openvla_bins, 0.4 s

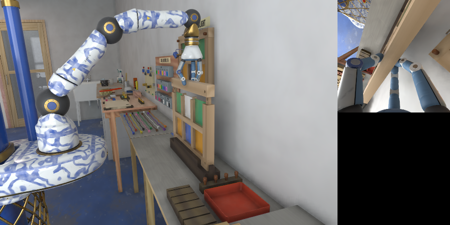R 100 -130 981, 3 98 22, 96 -9 27, 16, tips 0 -33 146, 5 5 146, -5 5 145. Base. Camera 1263, -4 -97 -22

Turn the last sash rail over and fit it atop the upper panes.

128 136 131 128 128 128 49 128 128 128 128 128 128 128 128 128 128 128 128
